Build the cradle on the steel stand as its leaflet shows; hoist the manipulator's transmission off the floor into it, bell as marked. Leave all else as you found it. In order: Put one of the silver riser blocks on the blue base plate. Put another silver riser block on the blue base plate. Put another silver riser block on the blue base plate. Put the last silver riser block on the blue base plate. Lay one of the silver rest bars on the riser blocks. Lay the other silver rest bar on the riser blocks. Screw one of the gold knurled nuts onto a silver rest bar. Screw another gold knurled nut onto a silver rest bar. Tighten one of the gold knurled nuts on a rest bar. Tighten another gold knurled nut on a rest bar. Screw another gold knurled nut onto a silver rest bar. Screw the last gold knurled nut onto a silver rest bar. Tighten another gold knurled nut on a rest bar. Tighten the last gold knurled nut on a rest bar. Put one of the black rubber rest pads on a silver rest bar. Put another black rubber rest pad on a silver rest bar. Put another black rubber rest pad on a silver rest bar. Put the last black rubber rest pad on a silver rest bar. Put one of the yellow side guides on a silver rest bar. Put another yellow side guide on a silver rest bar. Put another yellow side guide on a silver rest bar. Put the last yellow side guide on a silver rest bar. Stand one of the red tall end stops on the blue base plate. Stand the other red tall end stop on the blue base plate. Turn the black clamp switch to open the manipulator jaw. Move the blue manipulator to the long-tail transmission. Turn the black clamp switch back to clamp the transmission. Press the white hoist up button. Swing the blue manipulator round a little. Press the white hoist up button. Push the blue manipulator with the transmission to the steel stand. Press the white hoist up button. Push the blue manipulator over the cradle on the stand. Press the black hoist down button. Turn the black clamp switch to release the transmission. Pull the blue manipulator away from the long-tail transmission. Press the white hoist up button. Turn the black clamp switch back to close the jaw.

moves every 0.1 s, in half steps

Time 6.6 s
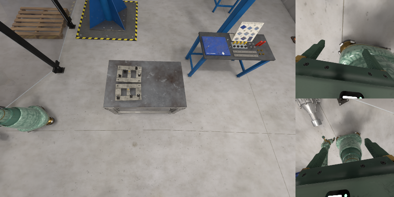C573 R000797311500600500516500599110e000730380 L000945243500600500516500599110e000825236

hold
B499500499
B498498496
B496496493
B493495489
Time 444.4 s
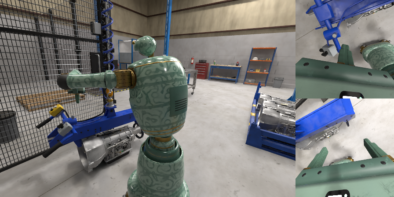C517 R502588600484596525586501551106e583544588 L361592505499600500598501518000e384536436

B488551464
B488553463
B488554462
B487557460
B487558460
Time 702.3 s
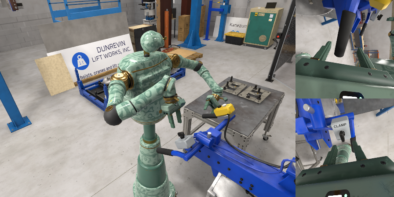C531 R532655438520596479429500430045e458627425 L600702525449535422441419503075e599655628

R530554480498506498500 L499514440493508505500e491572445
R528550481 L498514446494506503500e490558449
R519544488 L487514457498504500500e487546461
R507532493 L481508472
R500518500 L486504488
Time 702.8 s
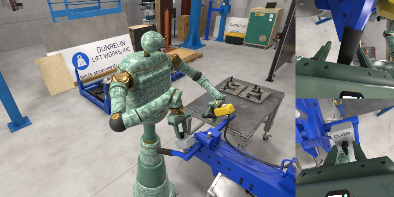C531 R538667433520595478427499432045e461637426 L598706512444530423443418509075e596670616

hold
hold
R502500500500500500460 L500500500500500500460
R500500500500500500460e502508502 L500500500500500500460
R498498500500500500474 L498500500500500500460
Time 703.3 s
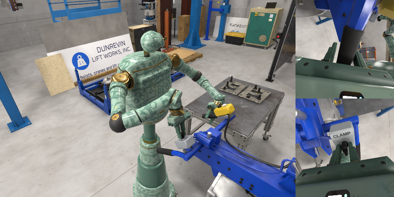C531 R538668433520595477427499432022e461638426 L597706511444530423443418509035e596670616

L500500502500500500465
R500498500502502500500
R500498500505512493500
R498498500510524487500
R498498500514530484500
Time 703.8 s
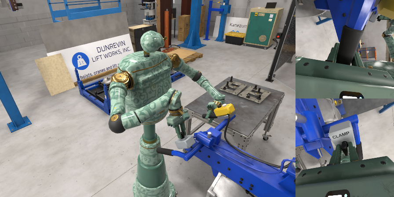C531 R538668433523595480421506439022e460639426 L597706511444530423443418509033e596670616

R498498500514530484500
R498498500514528484500
R498498500514528484500
R498498500516530484500
R498498500516530484500
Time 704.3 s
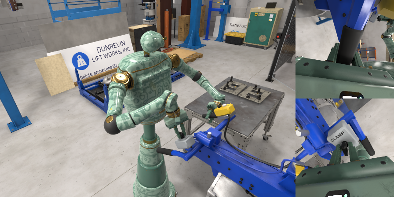C531 R538668433533593485410526465022e454641426 L597706511444531423443418509033e596670616

R498498500514528484500
R498498500514528484500
R498498500514528484500e476516505
R498498500514530484500
R498498500514528484500
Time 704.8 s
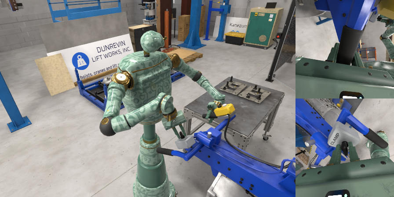C531 R539668433543589488410543495022e448644427 L597706511444531423443418509033e596670616

R496498500514528484500
R492498503514528484500
R491496507514530484500
R489496507514530484500
R489496507514526484523
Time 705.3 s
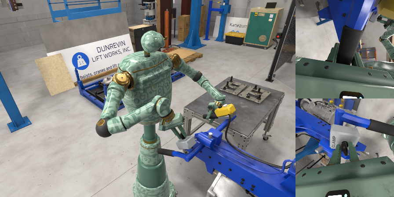C531 R539669432553583486421555526022e442646429 L598706510445531423443418509033e596670616

R491496505509514491500
R494496503502504498500
hold
R497496504
R481476508
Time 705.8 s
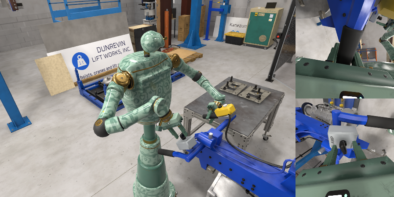C531 R538668433556582486425557533045e440646429 L598706510445531422442419508033e596670616

R465452512
R459444513
R459446511498498500530
R458462503492488501500
R459480493484478502500
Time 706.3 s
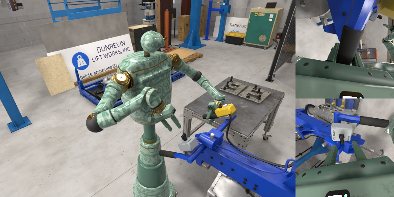C531 R529656434556581485424558529045e431638429 L598706510446532422442419507033e596670616

R464492484480472502500
R467500480480472502500
R471506475480472502500
R474512471480472502500
R478516470480472502500
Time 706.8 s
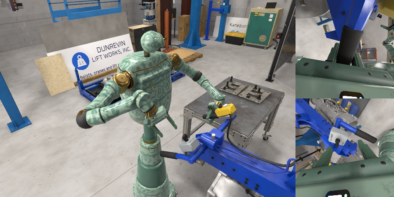C531 R521656427558580485419559496075e419635433 L598706510445532423442419507033e596670616

R482518470480472502500
R487518473480472502500
R491516477480474502500 L493498507
R493518477480474502500
R493520475480472502500
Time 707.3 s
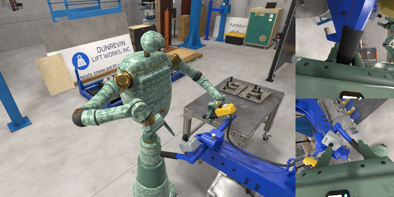C531 R518662418560579486423553464075e414635436 L598706510445532423442419507033e596670616

R495522472478472503500
R497524472478472501500
R497526472480472500500
R496528470480472502500
R498530468480472502500
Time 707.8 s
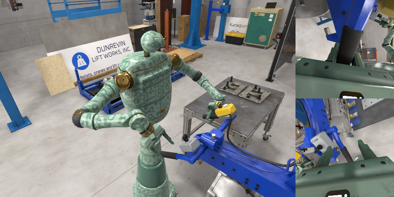C531 R518670409562577488436541435075e414637437 L598706510445532423442419507033e596670616

R500532466480474502500
R502534466478474503500
R500532468480474502500
R500520482488484501500
hold
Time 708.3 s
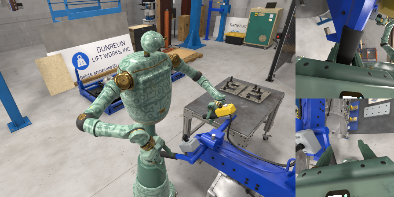C531 R518678400563577490453528416075e418643436 L598706510445532423442419507033e596670616

hold
R497496504
R497500506500498498500
R495512523511492491500e491510507
R493524539522486485500
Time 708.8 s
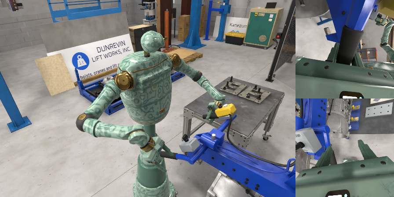C531 R518680401566575494456532416075e417644437 L598706510445532423442419507033e596670616

R489528546526484481500
R490528548526482481500
R489528546526482481500
R491530545528482481500
R490530548528482481500
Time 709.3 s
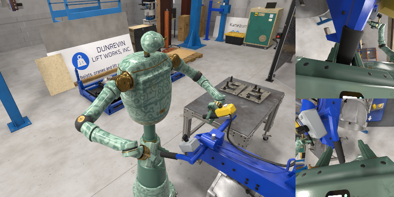C531 R516689413577560524478559422075e414649440 L598706510445532423442419508033e596670616

R490528548526482481500
R491526545526482481500
R493524545526482483500
R499524544524484485500e524552517
R510528549520486485500e531562522
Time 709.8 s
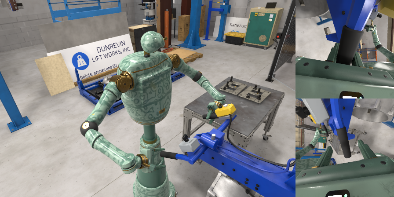C531 R515697424579537549502578438075e417661444 L598706510445532423443419508033e596670616

R537532556511492491500e536568528
R562534561e539560524
R561526553e536540514
R547516541e527526509
R525508523
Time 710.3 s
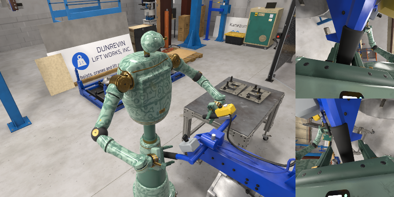C531 R529705438578531554507581442075e427675450 L598706510445532423443418508033e596670616

hold
R496498502500500500500
R496498502500500500460
R498498504500500500460
R497498504500500500460
R497498504
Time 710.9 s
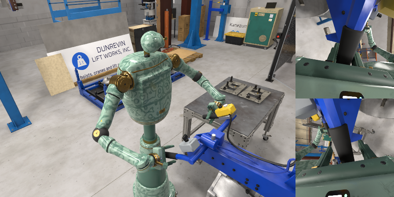C531 R530706438578531554507581442075e427675450 L598706510445531423443418508033e596670616

hold
R498498504498500500460
R498498504498500500460
R498494504
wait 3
R497496506 L495498509
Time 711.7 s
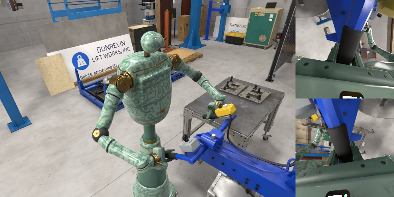C531 R530706438578532554507581442034e427675450 L598706510444531423443418508033e596670616

R497496510 L499498512
R498496518500502500500 L504498516498504500500
R499496524500504500500 L508498517498506500500
R499496528500504500500 L512498519498506500500
R501496528502504500500 L514500518498506500500
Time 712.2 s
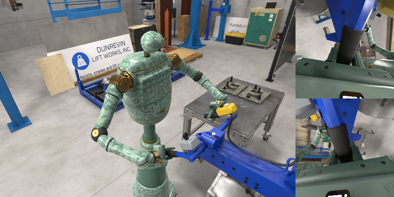C531 R531706442580532551504581441034e425676451 L601706512442531425444418510034e597669615

R501496528502504498500 L518500516498506500500
R503496526502504498500 L518500512498506500500e500506486
R503498524502504498500 L517500510498506500500e498510484
R502498520502502498500 L515500508e498508486
R500498516 L511500507500502498500e499504492
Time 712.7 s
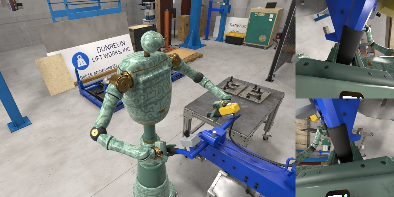C531 R533706447582533546501581441033e423677454 L606706514438530428445418513034e598670611

R497498512502500498500 L505500505
R497498508 L503500506500500498500
R497498504 L500500504e496506498
R500498502 L502500502e493510495
R502498500 L506500499e495510493
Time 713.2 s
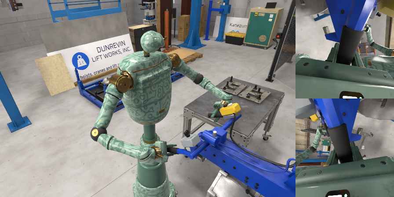C531 R534706447583533546501580441033e424677454 L607706514437530429445418514034e598672608

R505498495 L509500495
R509498493 L511498493
R513498488 L515498488
R513496488 L517498488
R514496486 L516496486
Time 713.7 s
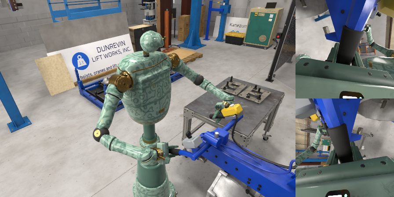C531 R536707445582532547502580441034e428678453 L610707512437531429444418514034e598673604

R518496480 L520496481
R519496478 L521496477
R519494478 L521496477
R519494478 L521496477
hold
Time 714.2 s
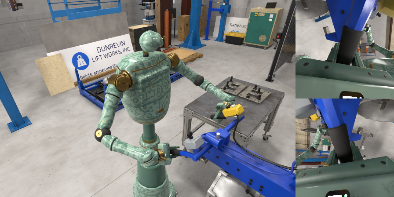C531 R538707444582532547502580441033e431679452 L611707510437531428444418514034e599673601

L518498482
R512496484 L514498484498500500500
hold
hold
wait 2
R509496489 L511498489
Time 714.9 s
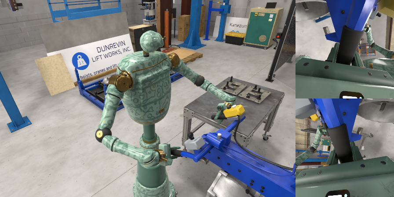C531 R539707443582532547502580441033e431679452 L612707509438531428444418514034e599673600

R510496487 L512498486
R512496484 L516498484
R516496480 L520498480
R521496475502500498500 L523498475e499506472
R526498469 L529498470e498506466
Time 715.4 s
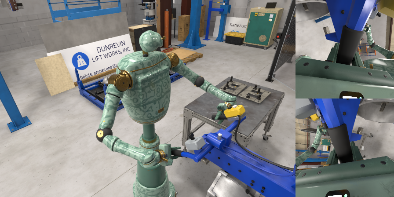C531 R539707443582532547502580441034e433679451 L613707509437531428444418514034e599674597

R532498464 L534500464
R537500457 L539502459
R541500455 L543502455
R541500453 L543502455500500498500
R539500455500502498500 L541502457e504494445
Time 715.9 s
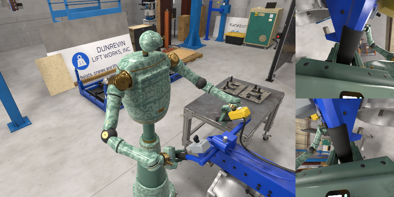C531 R545707437582532547503580441034e440680450 L619708503437530428444419515034e600673587

R537502457 L538502461
R534502462 L536504463498498498500
R530504464 L532506466
R527508471 L531510472
R521512475 L525512477
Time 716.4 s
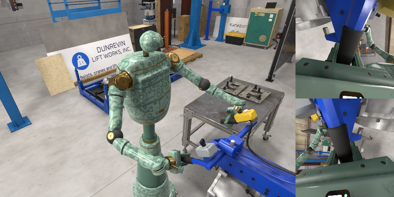C531 R551707431583532546503580440034e448679447 L625707497437529428444418515034e602669573

R516512480 L520514483500500496500
R514514482498500498500 L516514486
R509514489 L511514493
R502510498 L502510502
R493508509 L495506513500500498500
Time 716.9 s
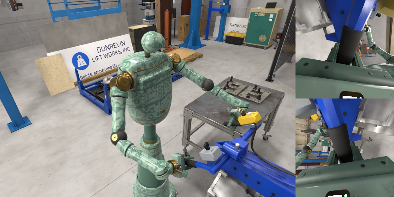C531 R555708426583531546503580440034e452679447 L629709492438530428443419515034e603664564

hold
hold
hold
L500510504
R500514500 L502512502
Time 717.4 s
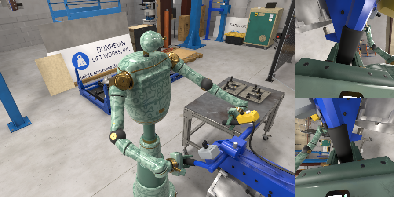C531 R553708428583531546503580440034e452679447 L627708494438530428443419515034e603663564

R498514502 L500514504
R495516507 L497514508
L493516513
R490516513
R489518511
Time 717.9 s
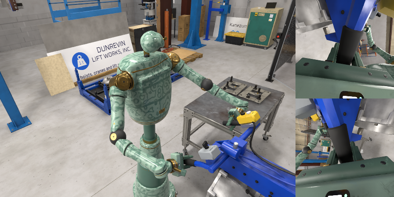C531 R553708428583531546503580440034e452679447 L627708494438530428443419515034e603664565

L493518513e491518505
R495520509
hold
hold
hold
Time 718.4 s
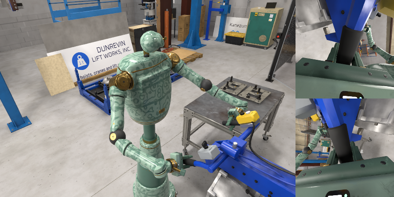C531 R553708428583531545503580440034e451679447 L627709494438530428443419515034e602666565

L497516508
hold
hold
R493516509
L495516511
R493518509 L493518511
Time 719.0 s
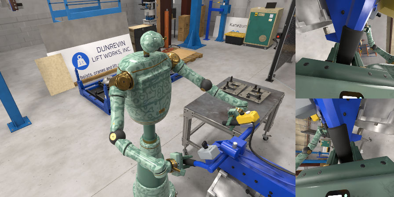C531 R553709428584531545503580440034e451679448 L627709494438530428443419515034e602666565

R491520509 L493518513
R491520511 L493520513
L493520513
R493520509500498500500
R495518505 L495518507
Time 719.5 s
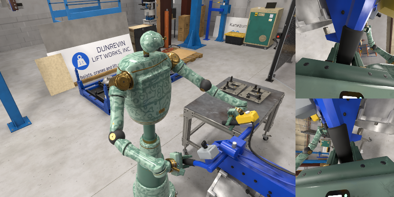C531 R553709428584531545503580440034e451679448 L627709495438530428443419515034e602667567

R496514500 L498514502
R496510498500500500500 L500512500500500500500
R498506496 L500508498
R498502496 L500504496
R498500496 L500502498
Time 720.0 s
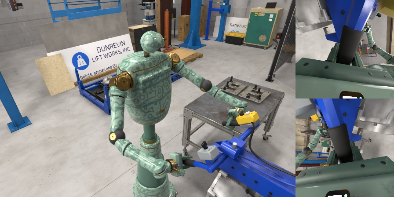C531 R553709427584531545503579439034e451679448 L627710493438530428443419515034e602666565

R496498498502500500500 L500500500
hold
R498498502
hold
R498498502502500500540 L500498504502498500540
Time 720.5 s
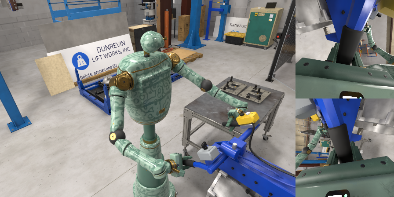C531 R552709427584531545503579439036e451679447 L627710493438530428443419515039e602665564

R498498502502500500540 L500498504502498500540
R498500502502500500524 L500500502500500500520
hold
R496500498 L502498502
R475494491500498500500 L517490526500494498500
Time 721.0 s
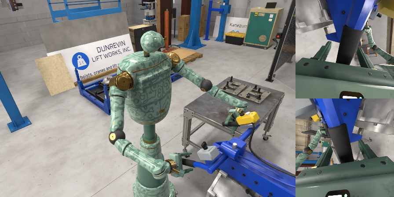C531 R552708426584530545503580440076e450679447 L628709494439531427442419514075e602666565

R451486482500496500500 L534480550500488496500
R443480477 L540476564500492496500
R445478474500498500470 L540472562500496498460
R454478473495504507500 L528460545507494495460
R465476476489508511500 L509446527517492490460
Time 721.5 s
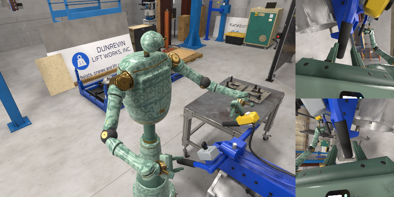C531 R538703419583535543500578438046e440675445 L637701508446537424438422506026e604668582

R465468480486510516500 L499434524520492485464
R459464481484512520500 L494424521524492485500
R455460477482512520500 L493418511526490485500
R454460471480514520500 L494416497526488483500
R454460469480514520500 L494424485526488483500
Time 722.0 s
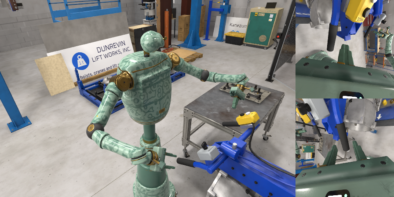C531 R526692413579556525477564427046e425662441 L636679510462563432427435481000e607661599

R454460469483514522500 L496438480526488483500
R452458471483514522500 L496448480528488483500
R453458473482514520500 L494458481528490483500
R452456471481514522500 L493458479528490481500
R452456471481514522500 L495458474528488481500
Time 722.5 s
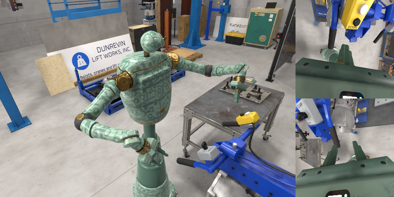C531 R513680405567575503455543422046e414645439 L634666504482584449420457457000e614649593

R452456471483514522500 L494460468528488483500
R450456470483512522500 L492462465528488483500
R456462473484512520500 L492462463528488483500
R476480487491506511500 L491462461528488483500
L491460457528488481500
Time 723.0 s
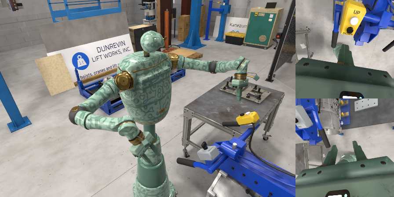C531 R503672399554583487442525423046e410635439 L632655494502596473422485439000e616634575

R500500500500500500500 L488460453528488481500
L489464455524490483500
L493480477513494490500
L498494496
hold
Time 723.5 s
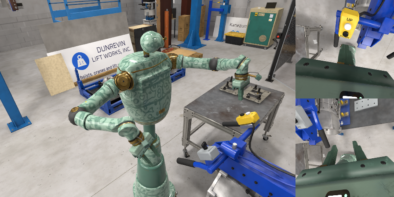C531 R503672398554583487442526423046e410635439 L631649486513598488425502434000e613622560

hold
hold
hold
R498500496 L496500497
R498500498
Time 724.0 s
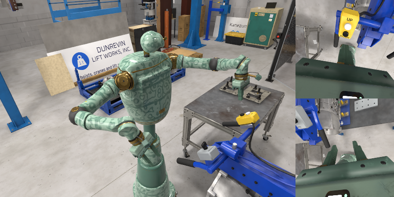C531 R503672398554583487442526423046e410635439 L631649486513598488425502434000e613623560

hold
hold
hold
hold
B502500500
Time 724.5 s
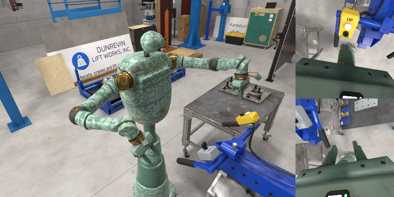C531 R503672398554583487442526423046e410635439 L631649487513598487425502434000e613623560

B508500500
B513500500
L505502495 B517500500
B519500500
B517500500
